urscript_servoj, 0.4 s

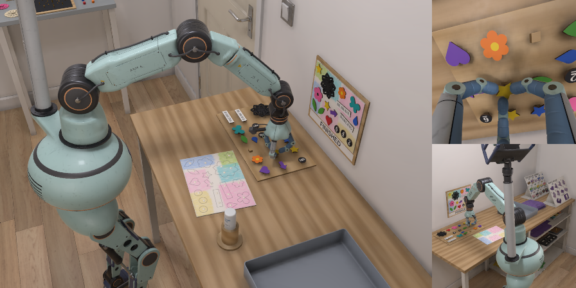R joints 32 59 70 4 46 -65, 519 -338 828, 1 0 -100, 87 49 1, 21, tips 0 -19 132, 17 10 133, -16 7 132. Torso joints 308. Base. Camera -451 -1208 1968, 47 59 -65, 78 -63 -1
servoj([0.5638, 1.0267, 1.2242, 0.0741, 0.8060, -1.1279])
rq_move(217)
set_thumb([0.000, -0.019, 0.132])
set_index([0.017, 0.010, 0.133])
set_middle([-0.016, 0.007, 0.132])
set_torso([0.308])
set_base([0.000, 0.000, 0.0000])

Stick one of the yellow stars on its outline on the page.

servoj([0.5416, 0.8244, 1.6045, 0.0909, 0.6319, -1.1939])
rq_move(244)
set_thumb([0.000, -0.016, 0.131])
set_index([0.011, 0.006, 0.130])
set_middle([-0.013, 0.008, 0.130])
